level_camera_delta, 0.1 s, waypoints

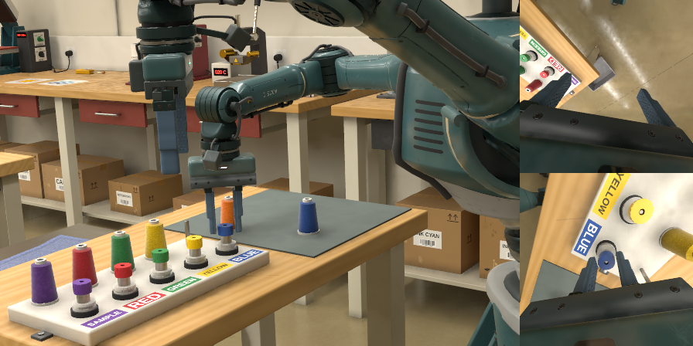R -80 411 1422, 0 100 0, -99 0 -11, 32. L -111 199 1013, 0 100 0, 0 0 -100, 110. Base. Camera 479, -1 22 98, 100 5 0

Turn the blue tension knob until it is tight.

R501500500500507500468 L500500500 B500500500
